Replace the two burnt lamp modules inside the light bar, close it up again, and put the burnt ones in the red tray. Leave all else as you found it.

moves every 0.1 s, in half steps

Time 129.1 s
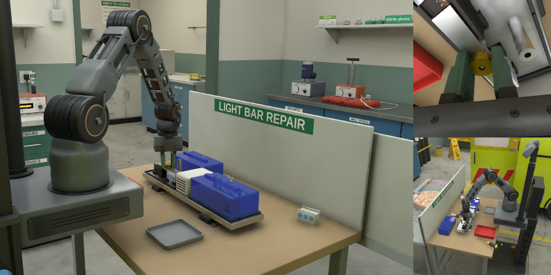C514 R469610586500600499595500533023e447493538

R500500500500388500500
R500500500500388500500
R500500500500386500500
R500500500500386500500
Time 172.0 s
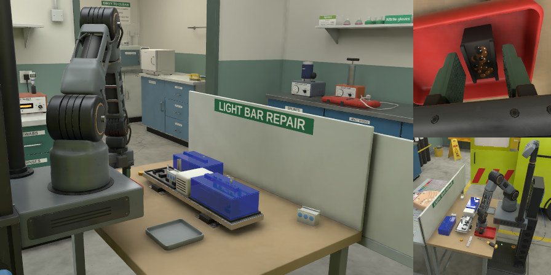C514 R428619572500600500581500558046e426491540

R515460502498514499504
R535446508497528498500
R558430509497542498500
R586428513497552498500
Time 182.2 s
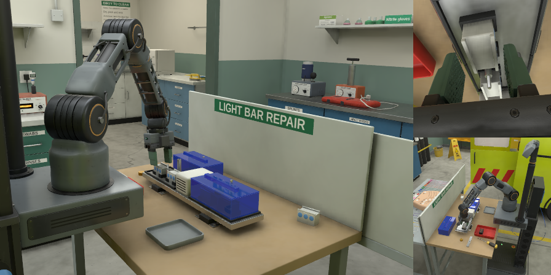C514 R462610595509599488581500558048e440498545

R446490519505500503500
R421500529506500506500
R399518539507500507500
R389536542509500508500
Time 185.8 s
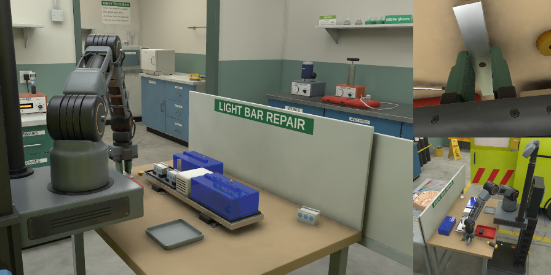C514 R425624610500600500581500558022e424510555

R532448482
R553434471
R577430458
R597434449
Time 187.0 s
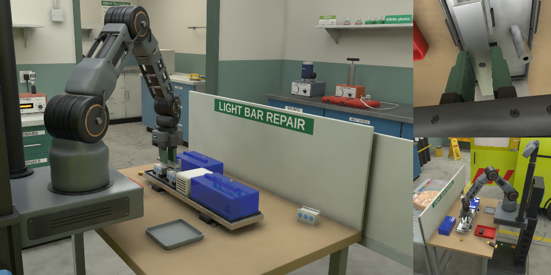C514 R469606586500600500581500559022e446491536

R500516500
hold
hold
hold
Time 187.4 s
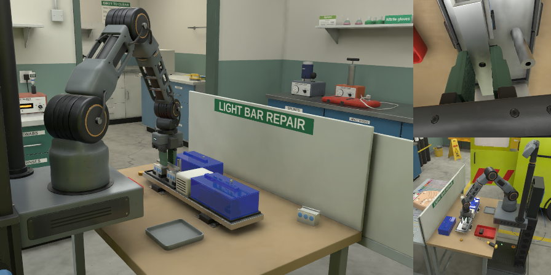C514 R468608586500600500581500558022e446492537

R502504501504500493500
R503510502507500488500
R502508501508500486500
R502506501509500489500
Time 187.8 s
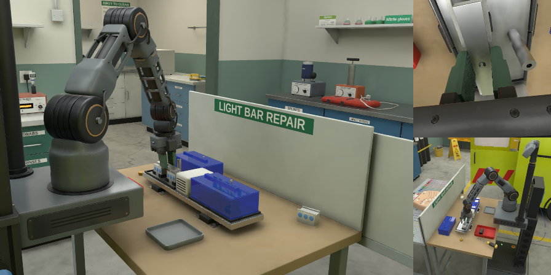C514 R469609586508600505581491558022e445492537

hold
R502502501
R500502500
R498500499
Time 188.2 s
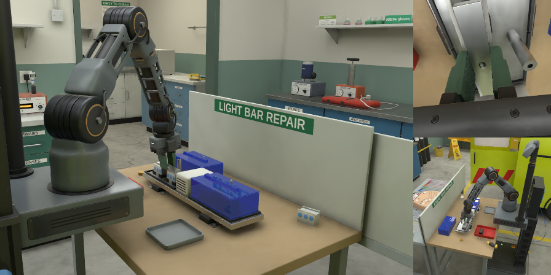C514 R469610586509599506581489558022e444491537

R497500498
R497500498
R497502498494500506500
R497502498490500513500
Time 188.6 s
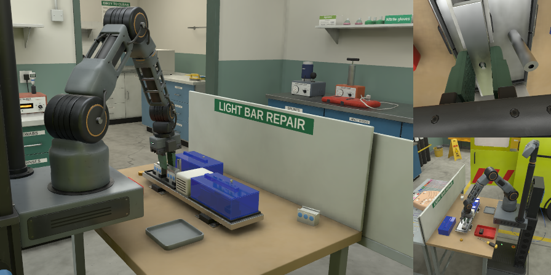C514 R468610586507600504581492558022e445492537

R498504499491500515500
R501504498494500510500
R501504498
R502504501
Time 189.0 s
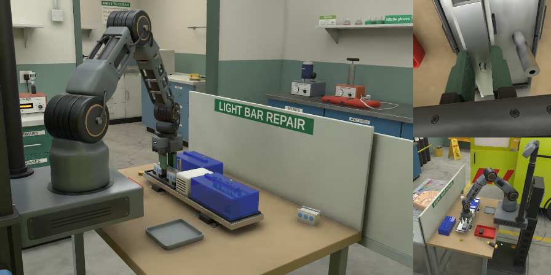C514 R468611586501600500581499558022e447494538

hold
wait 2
R500500500500500500510
R500500500500500500508
hold
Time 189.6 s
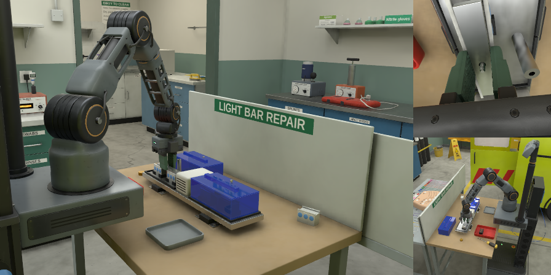C514 R468611586501600500581499558022e447494538

hold
hold
hold
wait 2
R500482500
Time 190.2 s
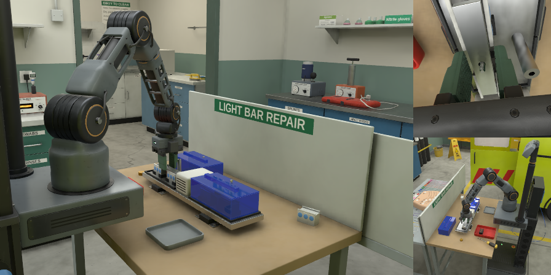C514 R468611586501600500581500558030e447494538

R499464502
R490464513
R477476530499496502508
R454490559497480501500
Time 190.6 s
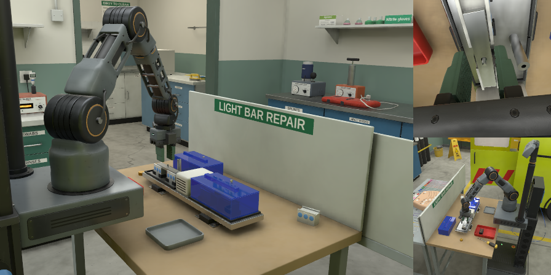C514 R465604590500600500580500561030e444491537

R435502582500458500500
R424524597500430500500
R426544598500410500500
R433564590500400500500
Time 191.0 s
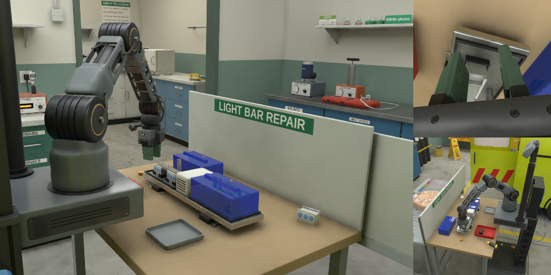C514 R450610611501600499537501593038e437501548

R441574577502402501500
R457568555502422501500
R475550534502448501500
R489526514502474501500
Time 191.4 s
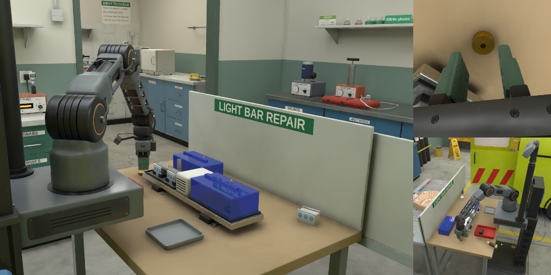C514 R442623621500600499488501599038e433517558

hold
R500500500
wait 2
R498506499
R496512500
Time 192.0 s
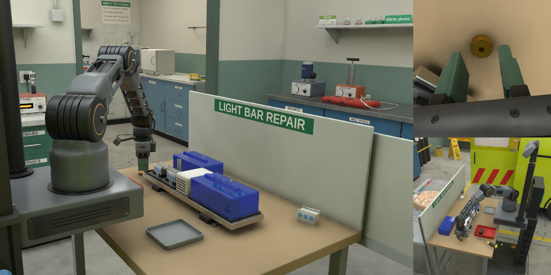C514 R442624621500600500487500599038e433518558

R493520500
R493524500
R494522499
R497516501501498498482
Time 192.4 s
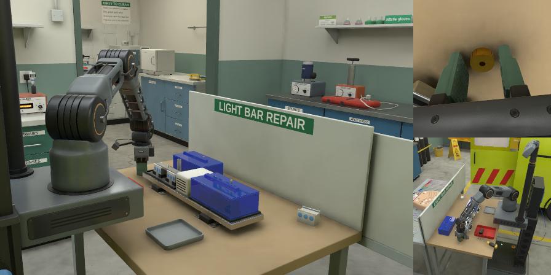C514 R440628621500600500487500599038e432521559

hold
R500502500500500500500
hold
hold
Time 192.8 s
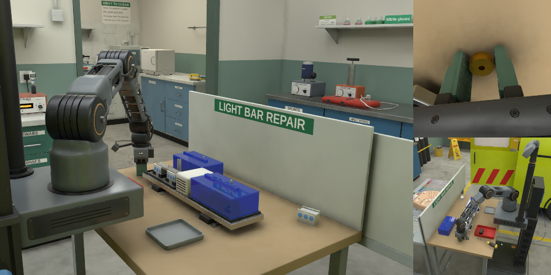C514 R440629621501600500486500599025e432521560

hold
hold
hold
R500488500500500500495
R501476498500498500500
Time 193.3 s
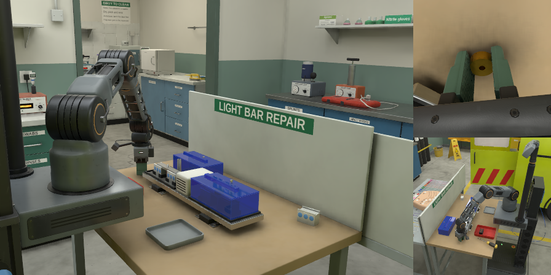C514 R440628621501600500486500599024e432521559

R505462491500482500500
R513450482500464500500
R533432462500436500500
R553420436500414500500
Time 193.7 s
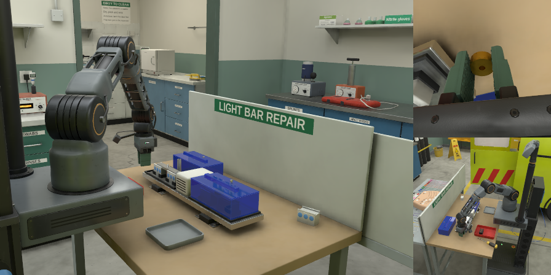C514 R445616615500600501452500588024e433511555

R570426416500414500500
R579440405498430499500
R585462400498456499500
R581480402498482499500
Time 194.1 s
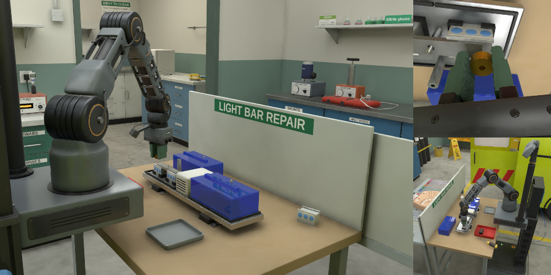C514 R461605595500600501420500560024e441494541

R563498424498496499500
R542510451
R522518476
R507518493
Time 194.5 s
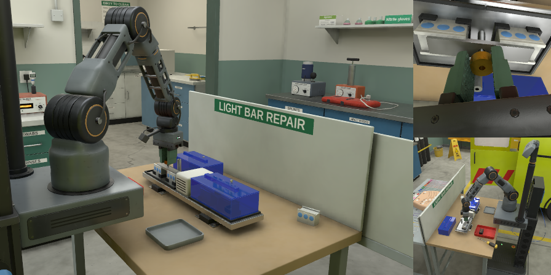C514 R469606586500600500419500559024e446491536

R501512498
hold
hold
hold
R500504500500502500500
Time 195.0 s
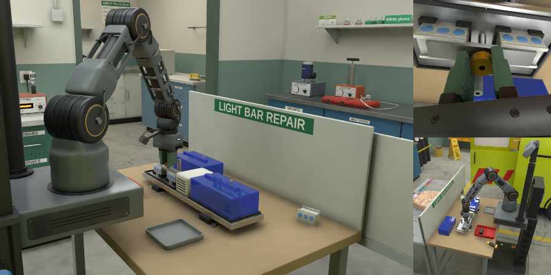C514 R469608586501600500419501559024e446492537

R500508500500514500500
R500508500500554500500
R502502501502596501500
R502502501502618501500
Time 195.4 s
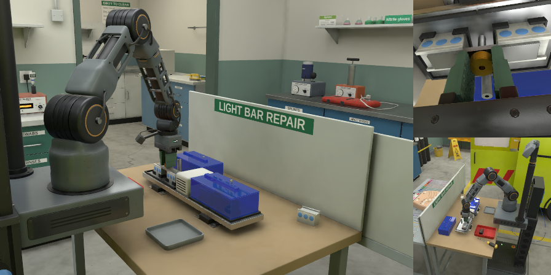C514 R469609586500600500447500585024e446493537

R502502501500622500500
R501502503500622500500
R501502503502622501500
R501502503502620501500
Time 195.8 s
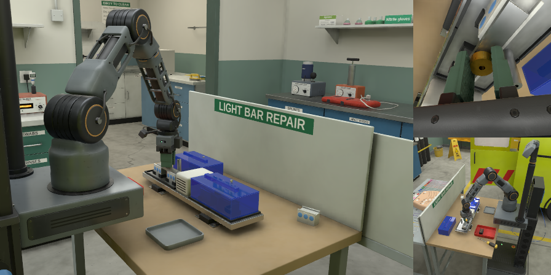C514 R469609586500600500522500597024e446493537

R501502503500622500500
R501502503500622500500
R501502503502622501500
R501502503502622501500
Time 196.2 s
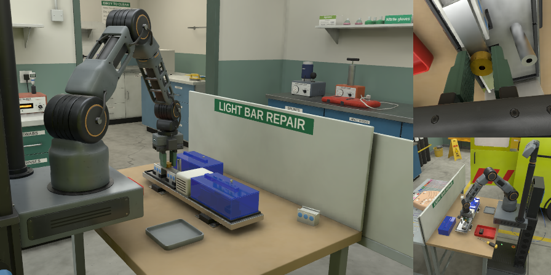C514 R469609586500600499594500534024e446493537

R501502503500622500500
R501502503500622500500
R501502503503622499500
R501502503503622499500
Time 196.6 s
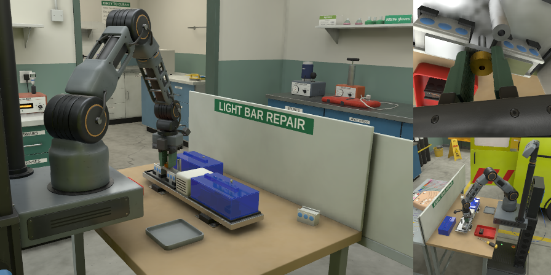C514 R469609586500600500585500447024e446493537

R501502503500622500500
R503500502500622500500
R503500502502620501500
R502500501502620501500
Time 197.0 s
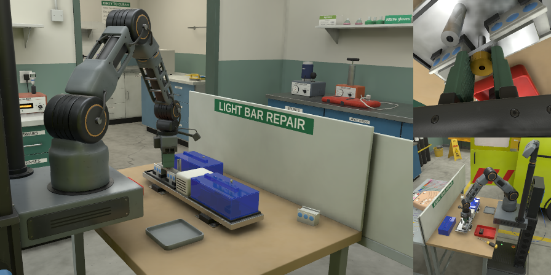C514 R469609586500600499523499403024e446493537

R502500501501622498500
R502500501501622498500
R502500501502622501500
R502500501502622501500
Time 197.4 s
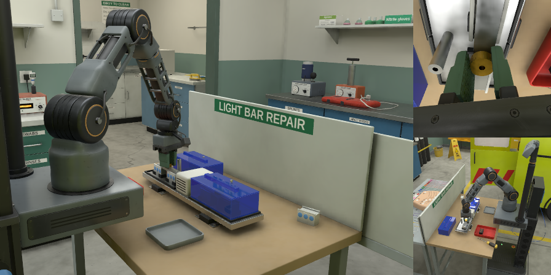C514 R469609586500600499439500421024e446493537

R502500501501622498500
R502500501500622500500
R502502501500614500511
R502500501501574498500
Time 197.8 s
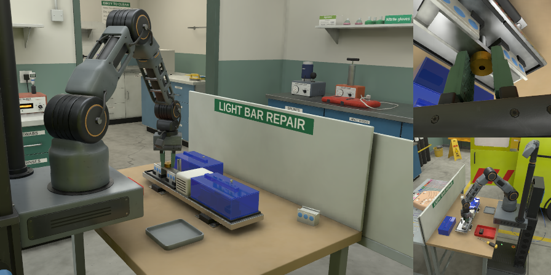C514 R469609586500600499400500508024e446493538

R502500501501522498500
R502500501500460500500
R502500501500412500500
R500502500500388500500
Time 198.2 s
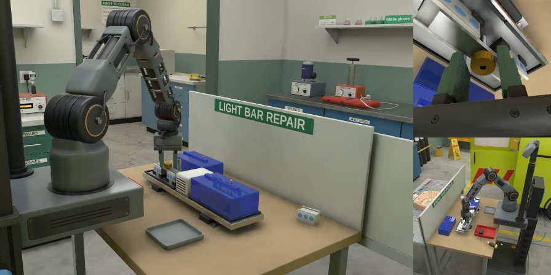C514 R469609586500600500401500488035e447493538

R498500499500384500500
R500500500500384500500
R500500500500386500500
R500500500500386500500
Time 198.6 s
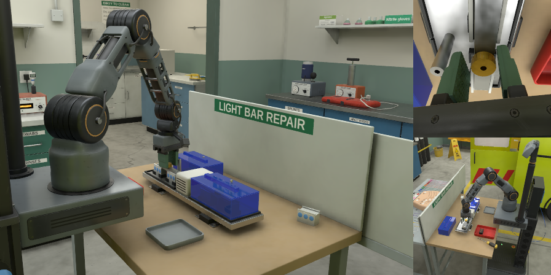C514 R469609586500600500443500418035e447493538

R500500500501384498500
R500500500501384498500
R500500500498386499500
R500500500498386499500
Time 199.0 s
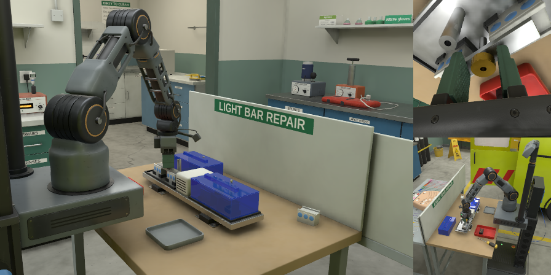C514 R469609586501600500524500403035e446493538

R500500500500386500500
R501500498500386500500
R501500498500386500500
R500500500498384499500
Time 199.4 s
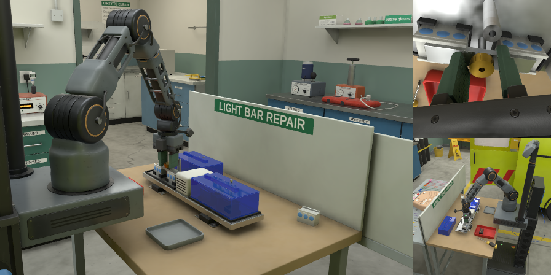C514 R469609586500600500588500453035e447493537

R500498500498384499500
R500500500500386500500
R500500500500386500500
R500500500500386500500
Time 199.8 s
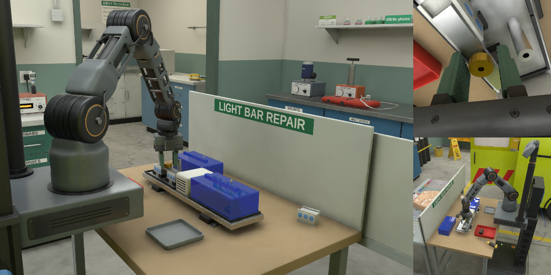C514 R469609586500600500594500535035e447493538

R500500500500386500500
R500500500500386500500
R500500500501384498500
R500500500501384498500
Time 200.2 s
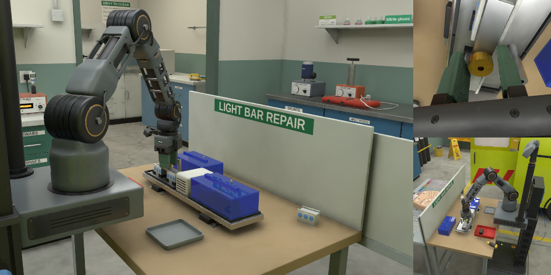C514 R469609586500600500536500593035e447493538

R500500500498384499485
R500500500498386499500
R500500500500394500500
R500498500500432500500
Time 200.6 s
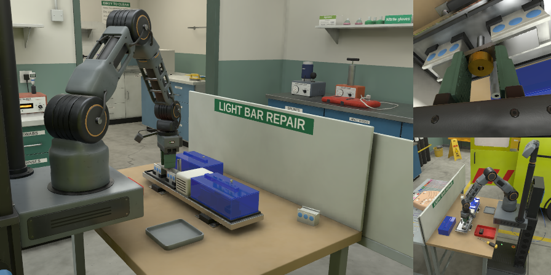C514 R469609586500600500455500589027e446493538

R500498500500474500500
hold
hold
R500500500500502500495
hold
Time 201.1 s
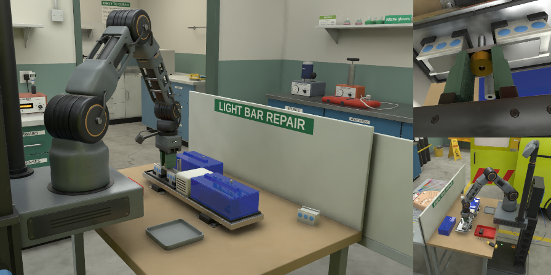C514 R469609586500600500445501584024e446493538

hold
R500500500500546500500
R500498500500594500500
R500498500502612501500
